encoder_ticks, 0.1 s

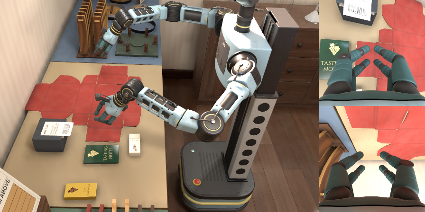R joints 85 29 -77 72 59 -73 -45, 694 -162 959, 57 0 -82, 0 100 0, 35, tips 19 -26 131, 19 25 131, -19 25 131, -19 -25 131. L joints 57 53 -47 91 63 -68 125, 639 292 927, 59 -17 -79, 5 -97 24, 8, tips 19 12 131, 19 -12 131, -19 -12 131, -19 12 131. Torso joints 628. Base. Camera 468 1218 1803, -5 -75 -66, -100 2 5
3017,2376,1168,2871,2715,1221,1532,35,19,-26,131,19,25,131,-19,25,131,-19,-25,131,2698,2655,1512,3082,2766,1276,3476,8,19,12,131,19,-12,131,-19,-12,131,-19,12,131,628,0,0,2048

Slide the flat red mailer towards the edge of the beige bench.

3016,2377,1168,2871,2714,1222,1532,35,19,-26,131,19,26,131,-19,26,131,-19,-26,131,2814,2614,1384,3077,2682,1269,3507,8,19,12,131,19,-11,130,-19,-11,130,-19,11,130,628,0,0,2048
